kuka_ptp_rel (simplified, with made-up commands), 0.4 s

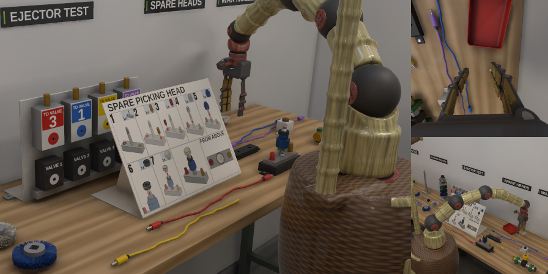R joints 16 51 17 52 1 59 64, 779 -217 82, 0 1 -100, 99 17 0, 57. Torso joints 275. Base. Camera -799 1128 692, 75 -58 -33, -60 -80 6

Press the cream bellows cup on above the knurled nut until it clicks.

PTP_REL {A1 0.05, A2 9.28, A3 -4.78, A4 -9.66, A5 0.37, A6 5.02, A7 -16.24}
